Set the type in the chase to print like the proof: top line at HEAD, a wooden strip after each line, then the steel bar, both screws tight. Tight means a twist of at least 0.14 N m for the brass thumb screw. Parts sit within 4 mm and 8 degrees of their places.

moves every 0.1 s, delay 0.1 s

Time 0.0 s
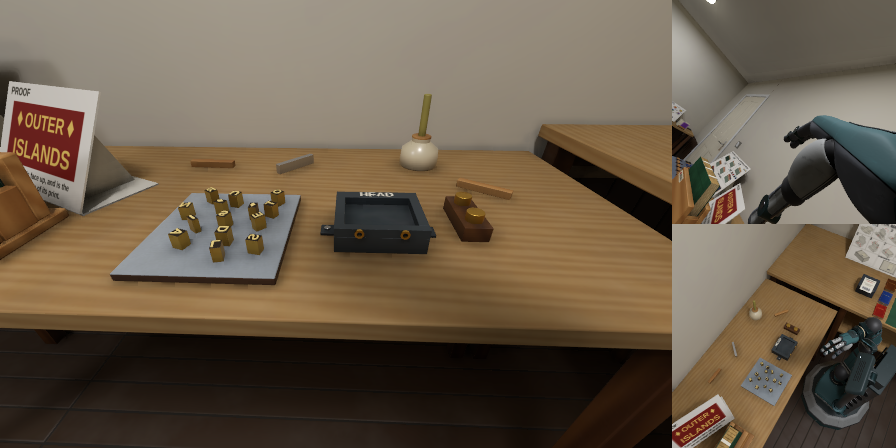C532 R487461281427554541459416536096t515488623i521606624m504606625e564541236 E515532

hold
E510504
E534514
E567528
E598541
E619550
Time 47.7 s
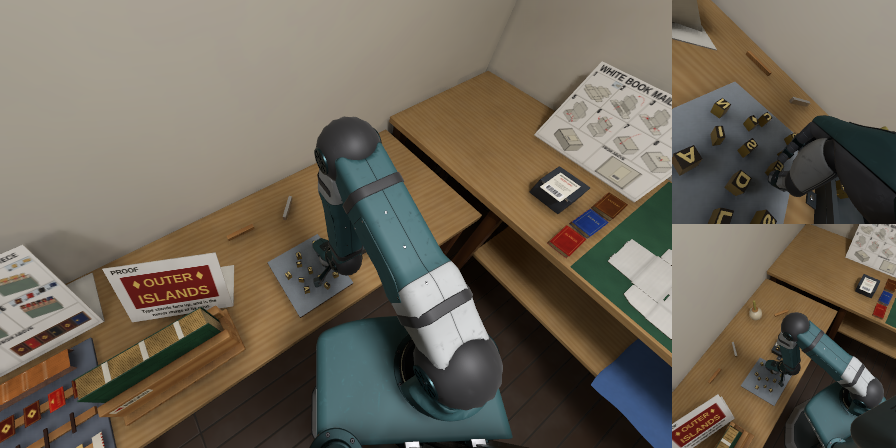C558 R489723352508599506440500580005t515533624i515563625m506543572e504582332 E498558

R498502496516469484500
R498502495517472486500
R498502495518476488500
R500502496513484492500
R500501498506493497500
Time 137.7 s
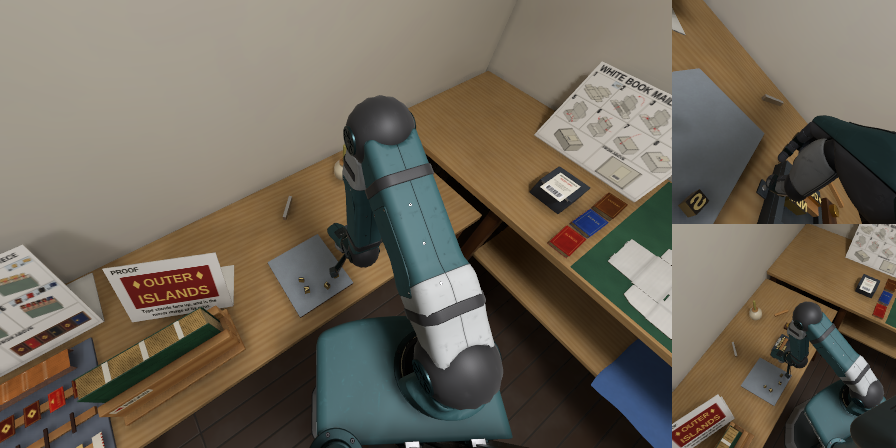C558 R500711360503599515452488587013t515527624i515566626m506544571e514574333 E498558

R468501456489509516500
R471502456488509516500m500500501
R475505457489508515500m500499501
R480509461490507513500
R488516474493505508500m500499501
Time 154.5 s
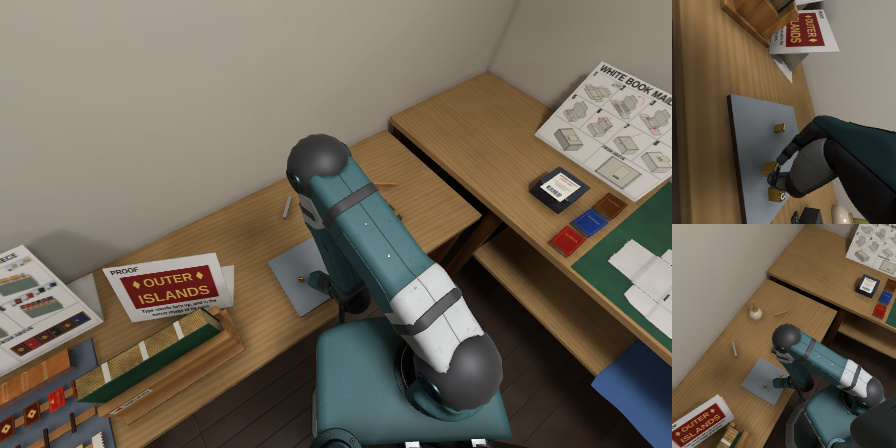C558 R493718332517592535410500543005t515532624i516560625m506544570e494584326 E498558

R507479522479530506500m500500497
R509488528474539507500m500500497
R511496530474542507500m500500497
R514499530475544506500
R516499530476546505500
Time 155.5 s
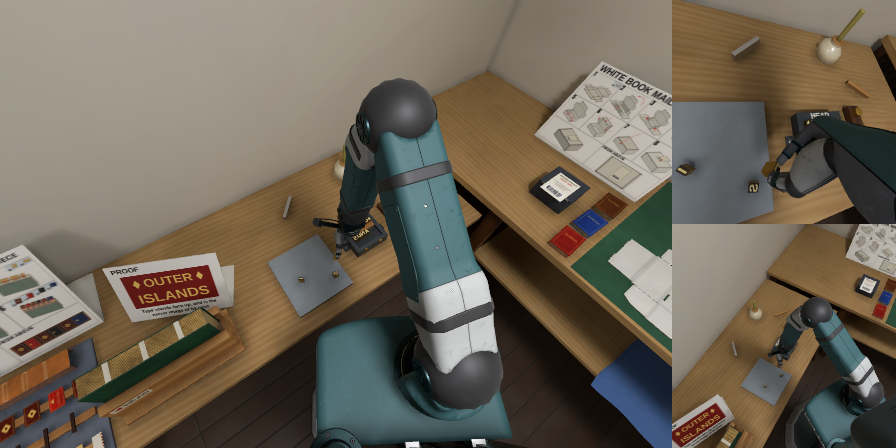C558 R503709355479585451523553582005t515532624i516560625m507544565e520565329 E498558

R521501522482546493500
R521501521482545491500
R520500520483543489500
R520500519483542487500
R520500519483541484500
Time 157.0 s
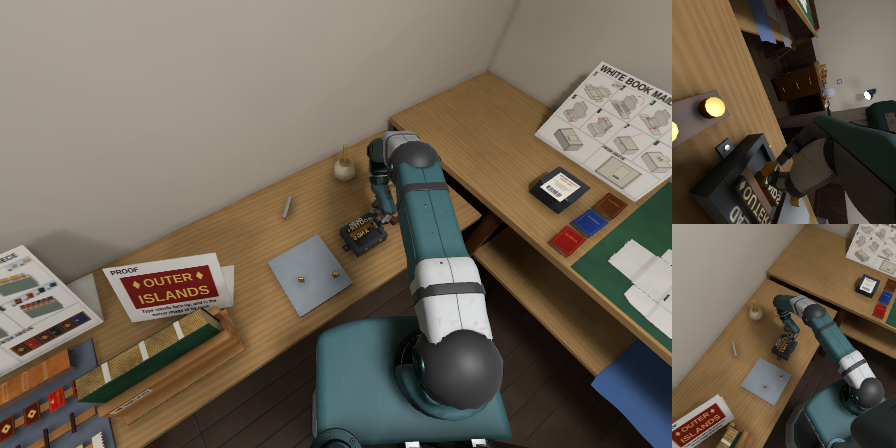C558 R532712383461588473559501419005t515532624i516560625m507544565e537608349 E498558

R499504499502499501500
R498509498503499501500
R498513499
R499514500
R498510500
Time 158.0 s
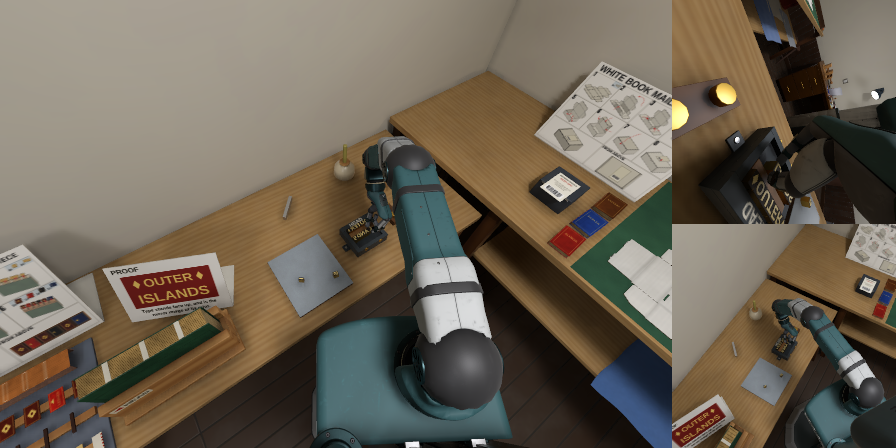C558 R529718382462589475560504420005t515532624i516560625m507544565e535610349 E498558

hold
Rt500503499i500497499
R501500499t501500500i500499500
Rt500498500i500502500
R500498499t500497500i500504500
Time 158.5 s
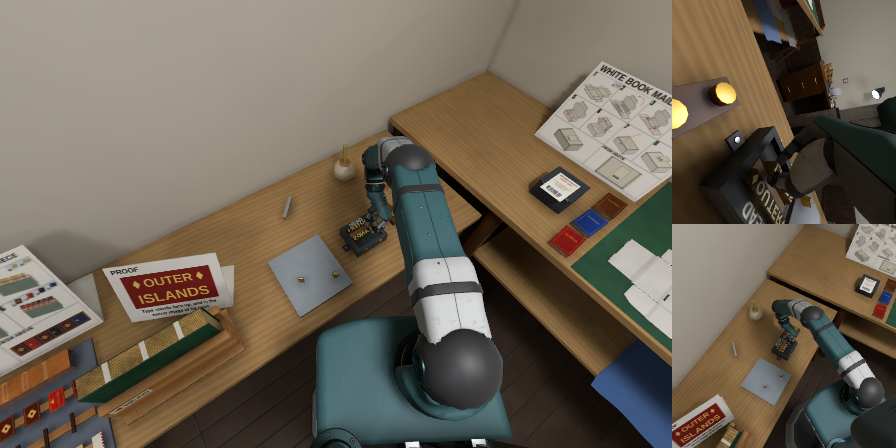C558 R530718381462589476560504420006t516531624i516561625m507544565e535610349 E498558

R500492500
R499486499501499501500m500500502
R496484496504494505500t500499500i500502500m500498504
R492486492508487511500t500499500m500497504
R485490486514476518500m500498504
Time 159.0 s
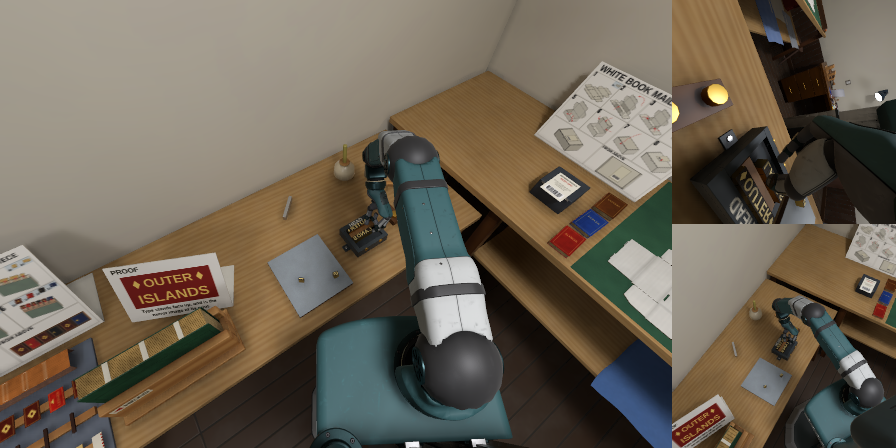C558 R529713381460589476563508423011t515529624i516565625m507543567e535603348 E498558

R480494481518466522500m500500502
R479496478520461522500m500500502
R480497478522459519500i500501500m500500502
R480497478522457516500
R481498477522455513500m500501502
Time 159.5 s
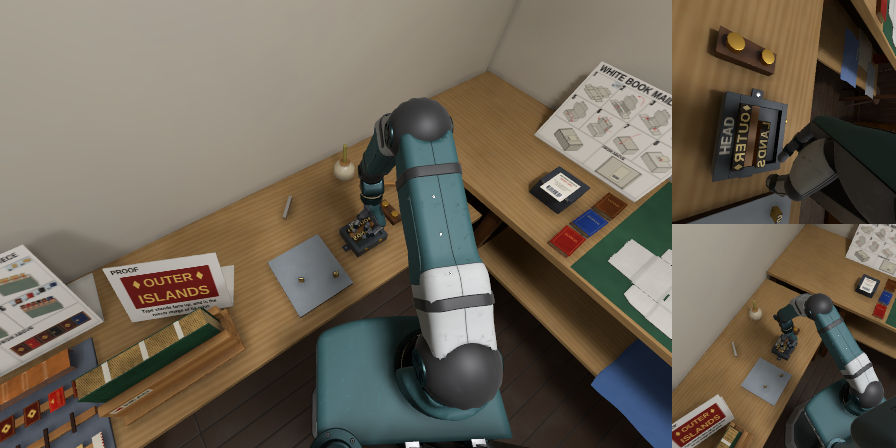C558 R518710370444578473583553482011t515528624i516566625m507541571e531578339 E498558

R481499477522454510500
R482500477523453507500
R483501476524453504500m499501501
R482502475525453501500
R482502474526453498500m500501501
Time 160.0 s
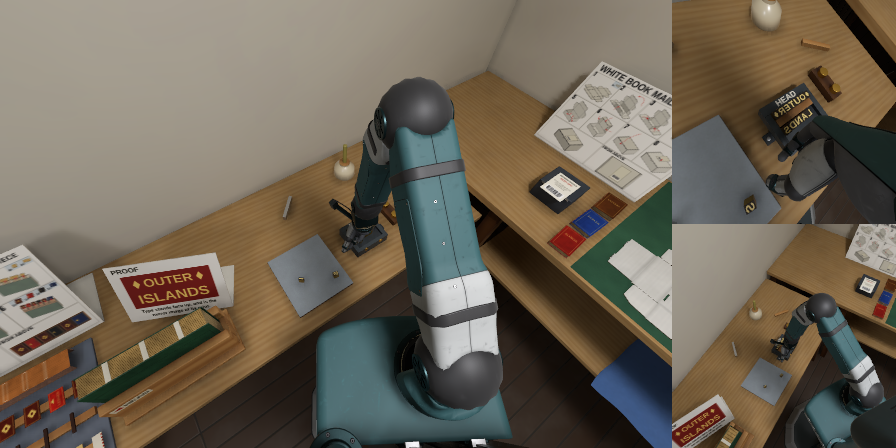C558 R508710356464586463540550577012t515528624i516567625m506543573e523565330 E498558

R483504473527453495500m500501501
R484507472528455493500i499499500
R485510473527459492500
R489516481519473494500
R494522490509487497500
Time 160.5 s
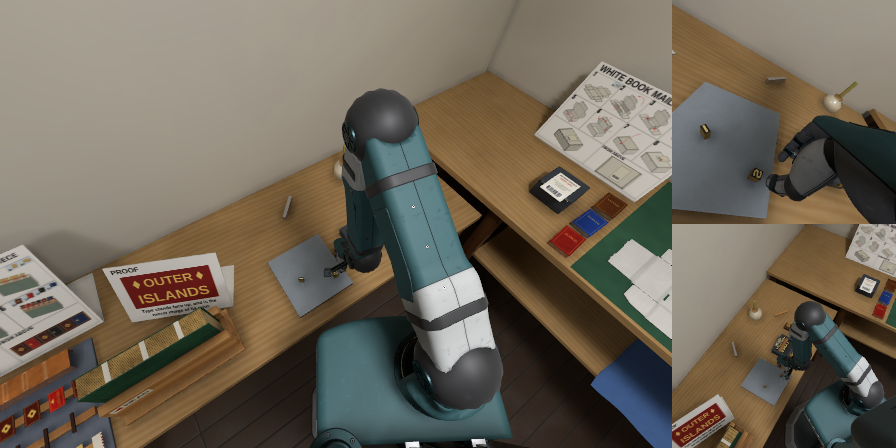C558 R502714343496600494467505594012t515528624i515566625m506543574e511575332 E498558

R497516496503495499500
hold
hold
hold
R498507501500502502500t500504500i500496500
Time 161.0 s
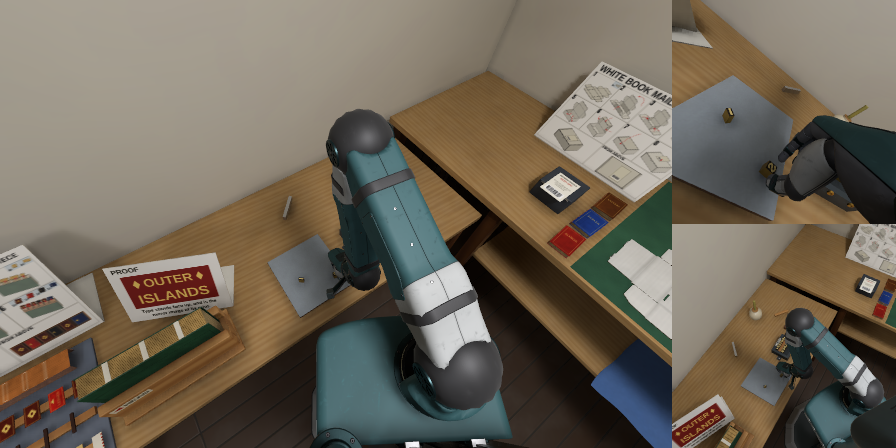C558 R501719341498600499460500592012t515528624i515566625m506543574e509580334 E498558

R496512502499504503500
R497508502t500504500i501496500
Rt500503500i501496500
Rt499503500i500496500
R501500500500502501500t500503500i500496500
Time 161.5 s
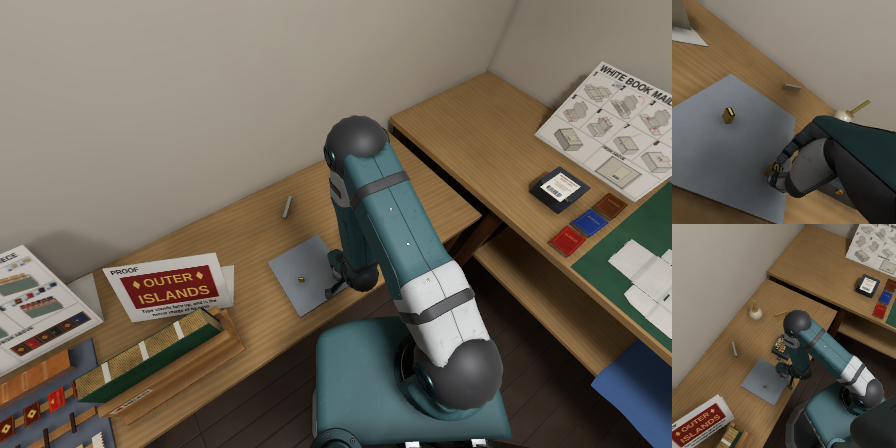C558 R500722342495600498463500593005t516532624i516562625m506544574e508583335 E498558

R501501500499509506500t500501500i499500500
R502501500497517511500i500499500m500500499
R504502500496522516500
R504502499498526520500i500497499m500500498
R505503498500527524500
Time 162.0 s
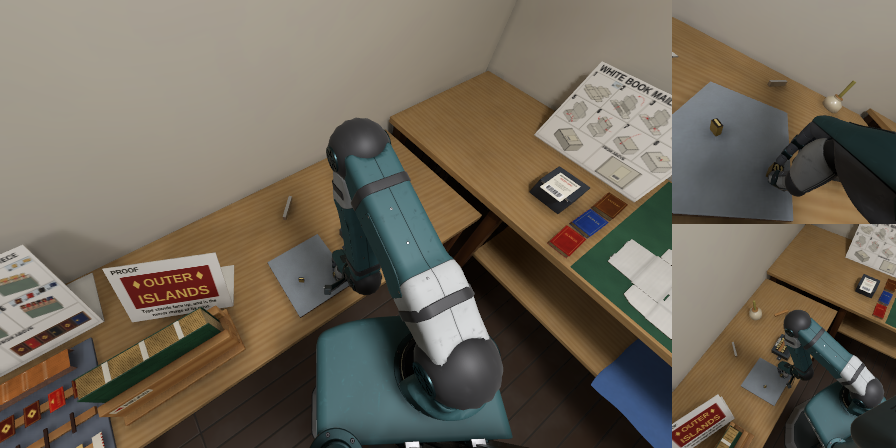C558 R500722342479598497485500599004t515533624i515560626m506544574e509586337 E498558

R505503498502527526500t500502500
R505504498505524528500i500499500
R504504497507520526500
R503503497505511517500
hold
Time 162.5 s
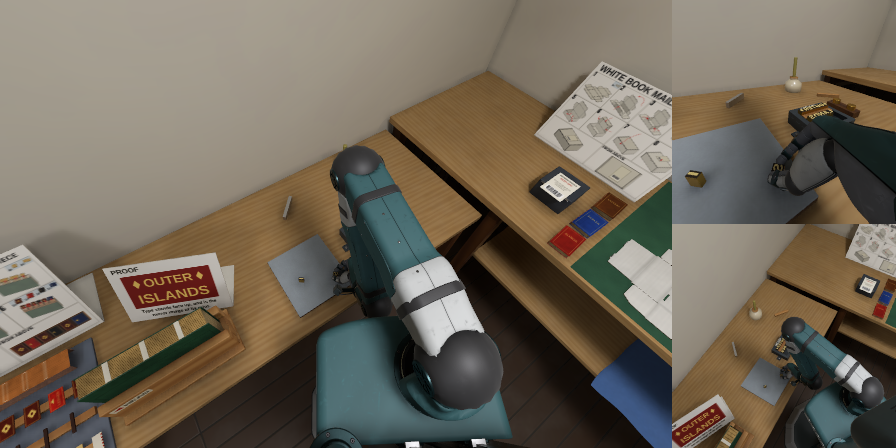C558 R500723341439576520531500595004t515533625i516560626m506544572e510607342 E498558

R501500500501501501500
hold
Rt500501499
Rt500501500i500499500
R500498501t500499500i500501500
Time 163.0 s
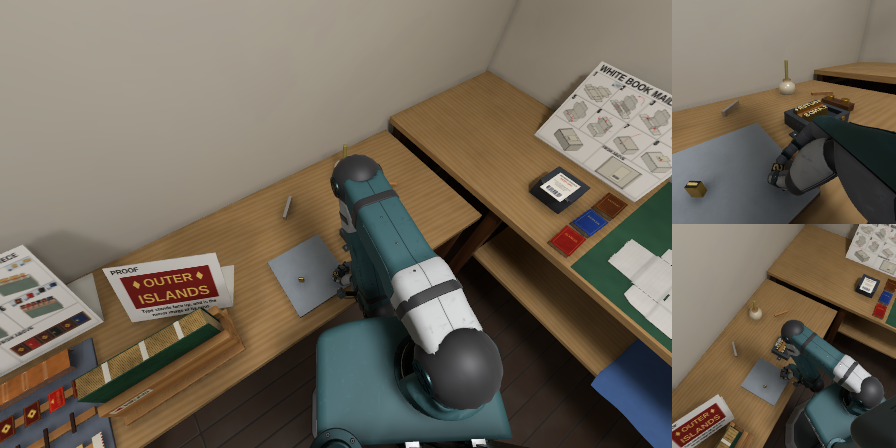C558 R501723341435572524534500594004t515533625i516560626m506544572e510611343 E498558

R500493501t500497500i500504500
R500488500500499498500t500495500i499506500
R499490500503493491500t500495500i499506500m500500501
R497495500507485482500
R495497500510477473500m500500501
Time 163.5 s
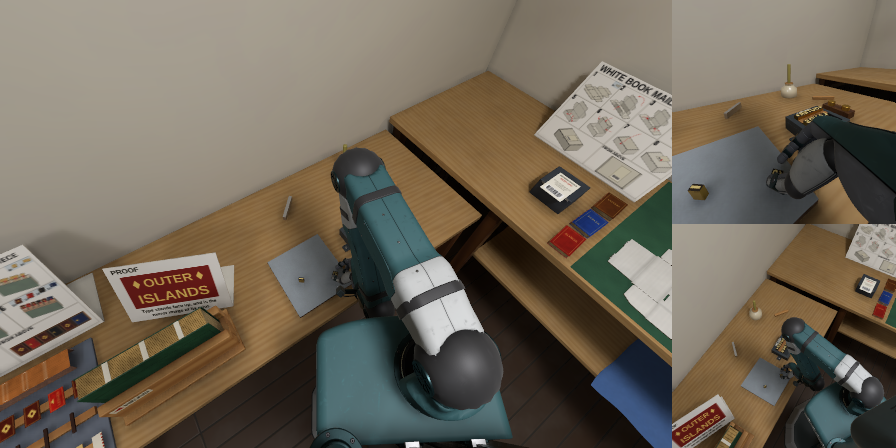C558 R501719341439576522530496595011t515528625i515565626m506544573e510606342 E498558

R495498499512471466500m500500501
R495498499514467464500
R494498498515466463500
R494499498515465464500
R494500497515464464500
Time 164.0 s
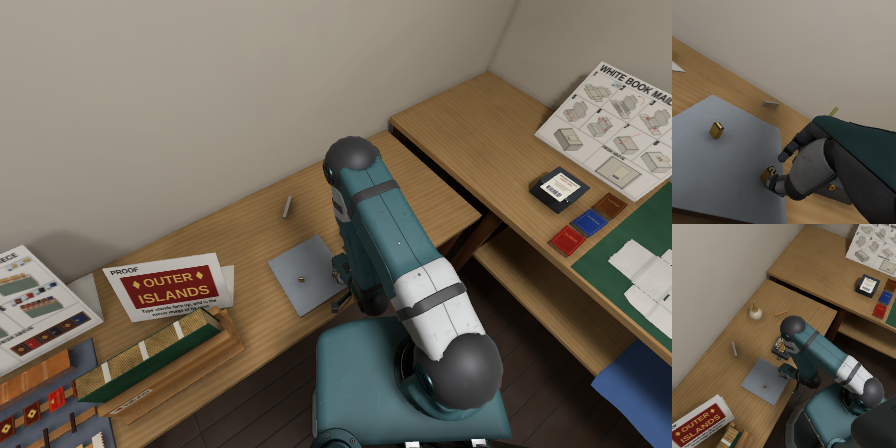C558 R500719341483596522466473590013t515527625i515566626m506544574e506596339 E498558

R495501496516464465500
R496501496516465467500
R496501497513471474500
R498501498510480482500
R499501499505489490500
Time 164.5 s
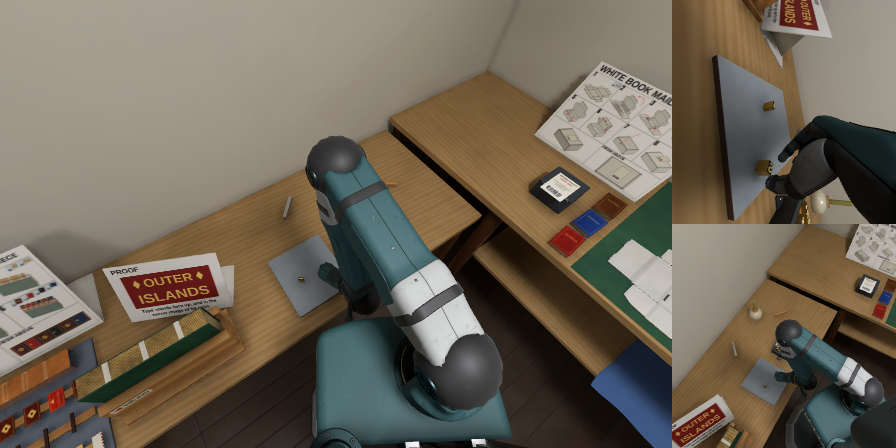C558 R499719341519583553408496538013t515527625i515566626m506544574e499593334 E498558

hold
R500500500500500500500
hold
hold
R500505500t500506500i500494500
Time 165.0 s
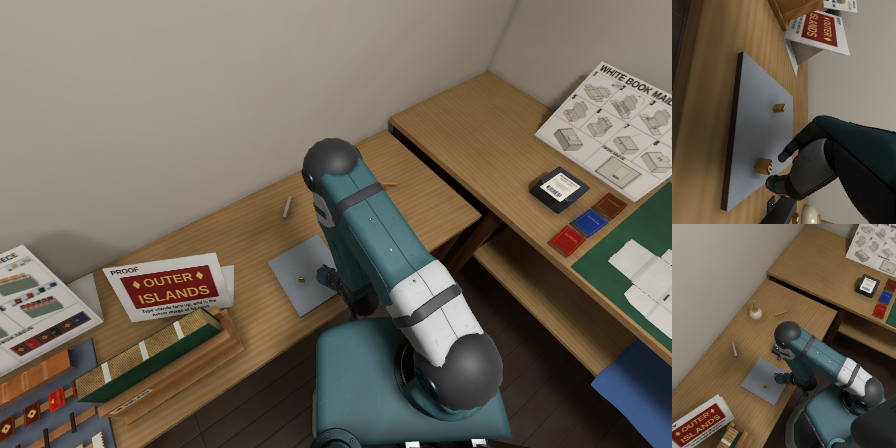C558 R499719341520580556406500533013t515527625i515566626m506544574e498593333 E498558

R500510501
R500508501t500506500i501493500
R500503501499501501500t500506500i501493500
R500499502491508504500t501502499i501497499
R500499504484516508500m500500499
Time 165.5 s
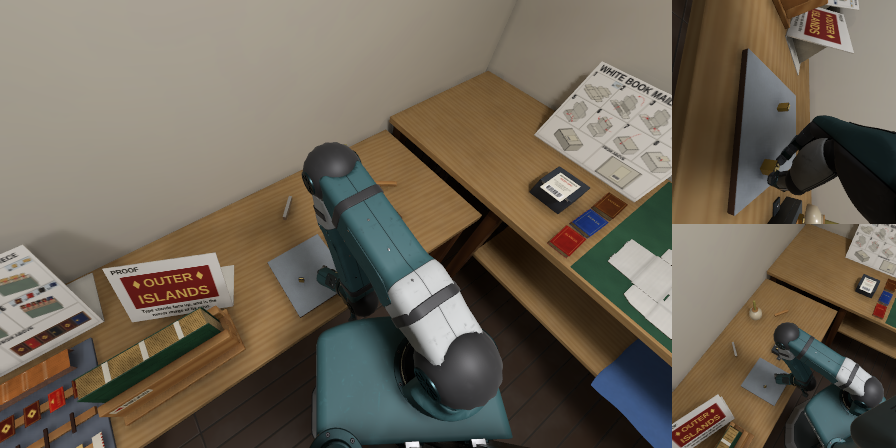C558 R499722341521584551407500538005t514532625i516561627m506544574e499593334 E498558

R500499504482519509500
R500499503484518509500i500498499m500500498
R500499502491512505500
R501500501497504502500
R501500500
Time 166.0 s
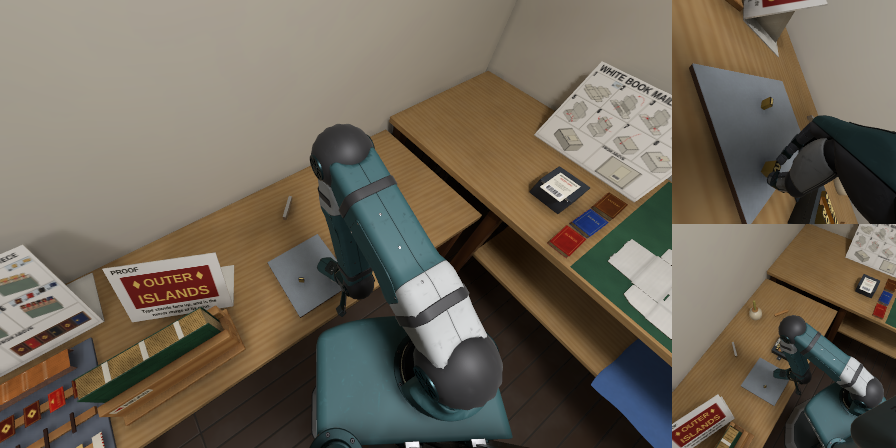C558 R499722342520595526420500560006t515531624i516561626m506544572e503586333 E498558

hold
R500499500t500504499i500496499
R500496500t501507498i501493498m500500497
R500490500
R500480500t501507498m500500497
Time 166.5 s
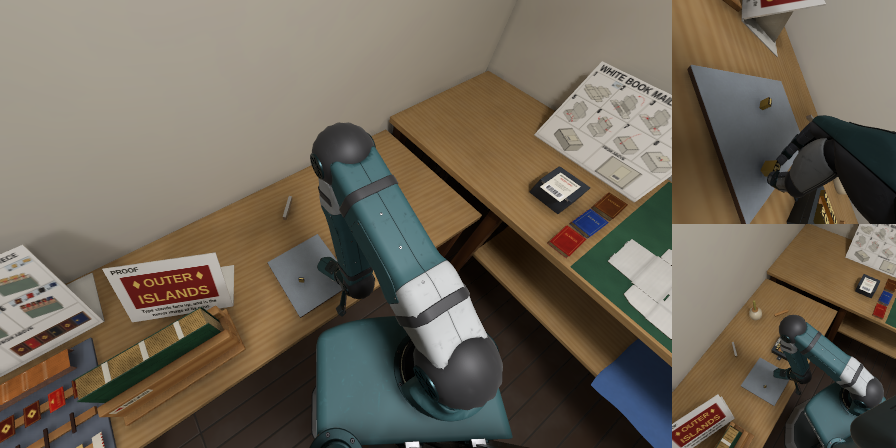C558 R499721341520594526420500560005t515532624i516560625m506544571e503585333 E498558

R502473504500501500500i501493498m500500497
R509474518500505499500m500500497
R516480534500509499500m500500497
R524489544500511499500m500500497
R530495548500512499500
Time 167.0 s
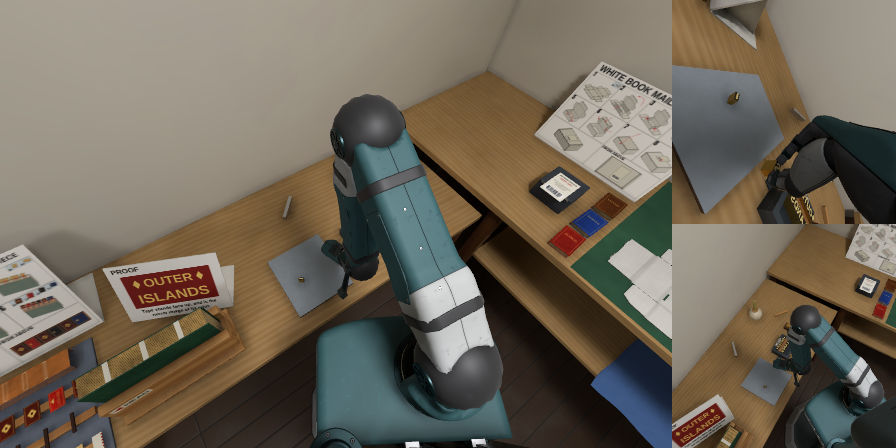C558 R504709352522594524425501567005t516532624i516560625m506544566e511571329 E498558

R535498548500513499500
R539499548500513499500
R544499546500513499500
R545500541500512499500
R536506529500509499500
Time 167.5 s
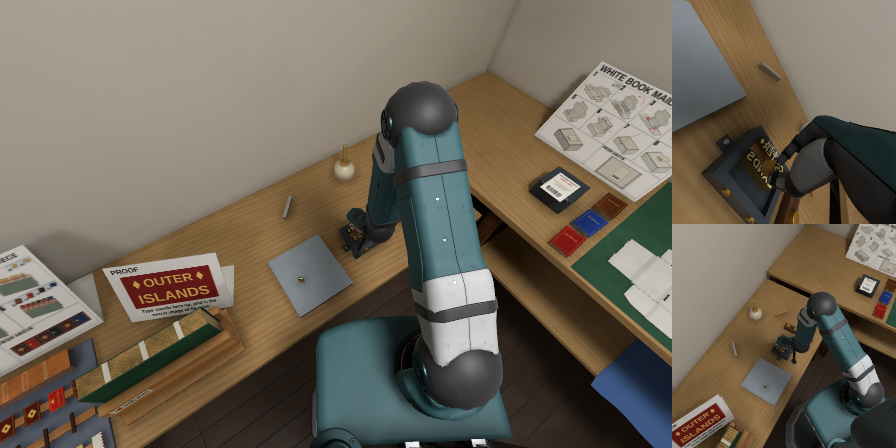C558 R526708379529594517445502584005t516532624i516560625m507544565e531570335 E498558

R523511517500505499500
R511509508
R505503502500501500500
hold
hold
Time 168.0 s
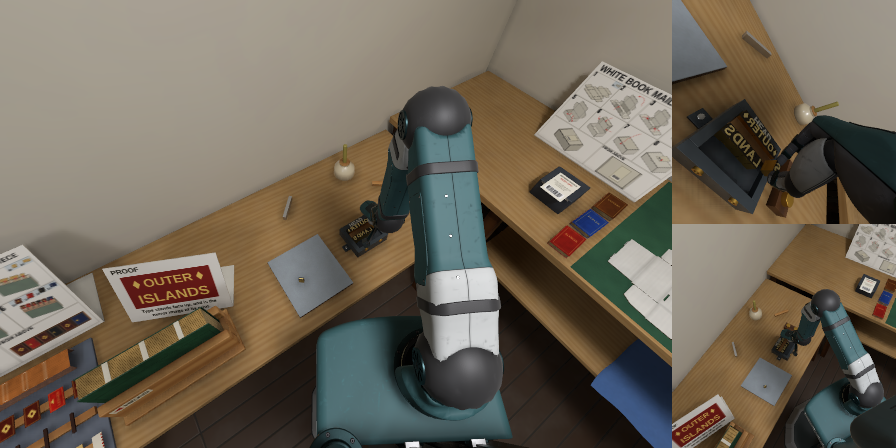C558 R532712384530594515450503586005t516532624i516560625m507544565e535573338 E498558

R500501499502498499500
R500502499504497498500
R500505499
R500509499
R500512500
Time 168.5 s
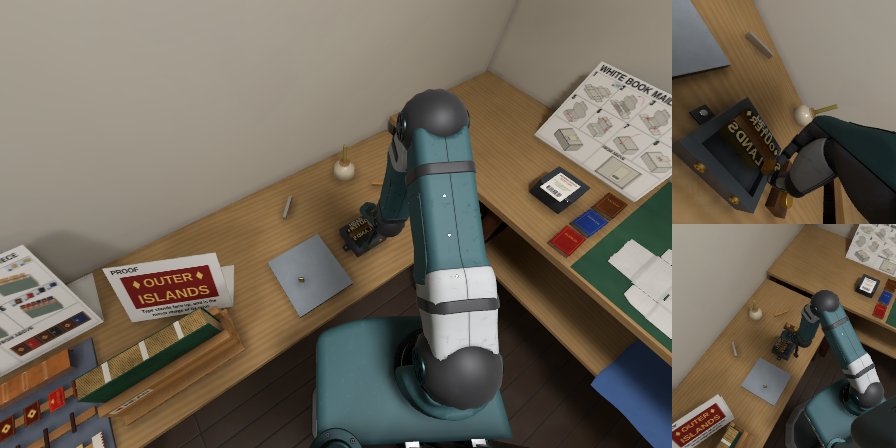C558 R532713383532593519447501585005t516532624i516560625m507544565e535575339 E498558

R499513500
R498510500
R497504500
R497501499500500501500
R498500499t499506499
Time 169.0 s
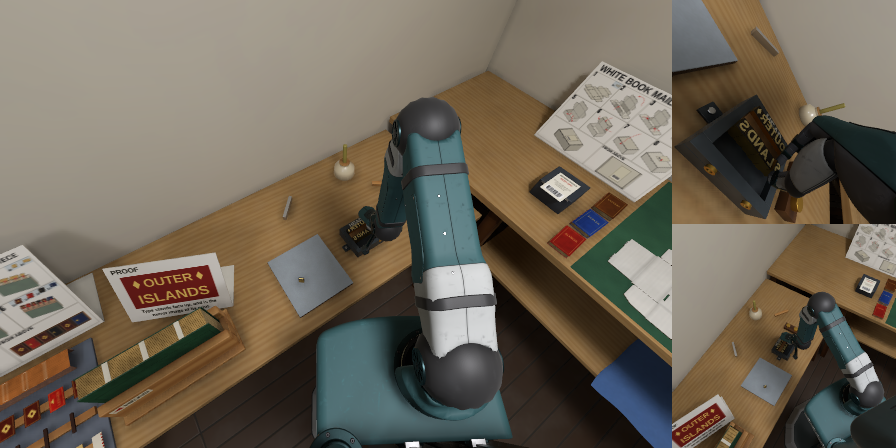C558 R531718383531593519447501585005t516532624i516560625m507544565e534580341 E498558

R499500500
hold
hold
R500500499t501505499i501495499
Rt500502500i500498500
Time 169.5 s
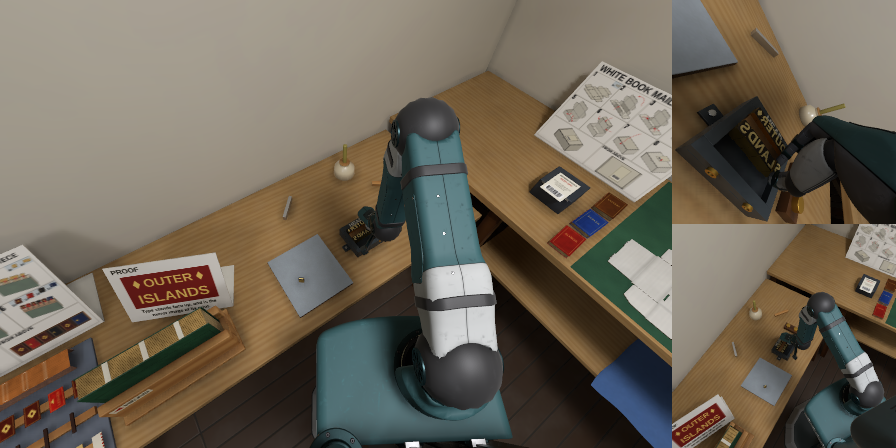C558 R531718383531593519447500585005t515532625i516560626m507544565e534580341 E498558

Rt500499500i500501500
R500499500t500497500i500503500
R500492500t500495499i500505499
R499486499t500496500
R492485496500497499500t500498500m500500502
